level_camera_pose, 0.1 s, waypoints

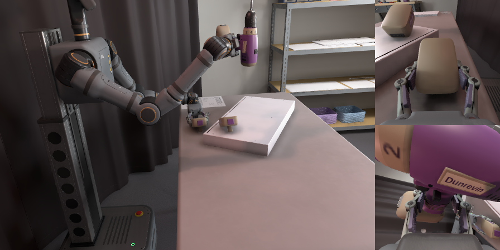R 184 168 1203, 44 8 90, 22 96 -20, 48. L 23 580 1389, 12 25 -96, -99 3 -12, 72. Camera 1357, -2 39 92, 100 6 0
R546542551544508590522596480048 L506645597512525404401503488072

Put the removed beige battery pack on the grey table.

R546542551544509590523595480034 L506645597512525404401502488062
